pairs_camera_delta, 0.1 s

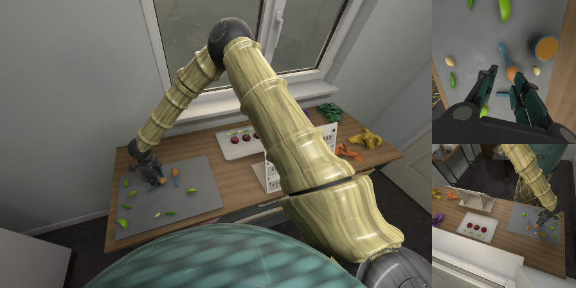R -293 172 813, 1 67 74, 1 -74 67, 35. Base. Head -15 48. Camera 816, 0 -67 -74

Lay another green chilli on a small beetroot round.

position x=-43 y=+24 z=-20 rotation rx=+0.0 ry=+2.3 rz=+3.3 | base forward=+0 left=+0 turn_left=+0.0
